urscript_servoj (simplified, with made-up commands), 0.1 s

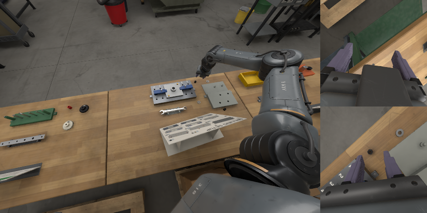R joints 93 75 -122 72 -52 -9 -31, 457 -704 105, 18 -32 -93, -87 -50 0, 46. L joints -14 -3 32 132 15 -99 62, 314 475 120, 27 22 -94, 91 28 32, 94. Torso joints 463. Base. Head -41 63. Camera 208 -41 777, 34 -30 -89, -66 -75 0
right: servoj([1.6318, 1.3129, -2.1251, 1.2529, -0.9060, -0.1584, -0.5494])
right: rq_move(131)
left: servoj([-0.2434, -0.0473, 0.5655, 2.3018, 0.2704, -1.7278, 1.0853])
left: rq_move(0)
set_torso([0.463])
set_base([0.000, 0.000, 0.0000])
set_head([-0.7221, 1.0994])

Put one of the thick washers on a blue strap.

right: servoj([1.6357, 1.3203, -2.1263, 1.2504, -0.9083, -0.1586, -0.5591])
left: servoj([-0.2575, -0.0556, 0.5590, 2.3103, 0.2702, -1.7233, 1.0908])
set_base([-0.010, -0.016, -0.0001])
set_head([-0.7198, 1.0995])
